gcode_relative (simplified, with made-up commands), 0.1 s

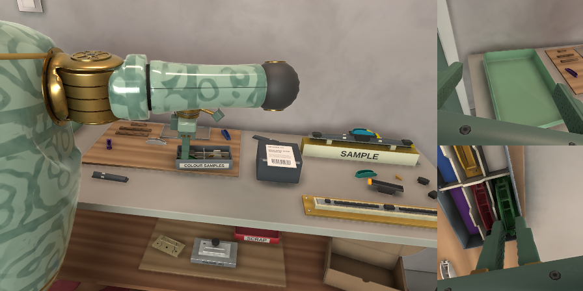R 378 -379 57, 0 6 -100, -100 1 0, 15. L 387 337 334, 77 -48 -41, -55 -83 -6, 110. Base. Camera -412 -395 522, 87 -9 -49, -8 -100 4

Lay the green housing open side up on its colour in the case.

T1 G91 G1 X0.0 Y0.0 Z0.0 A0.0 B0.0 C0.0 S11.7
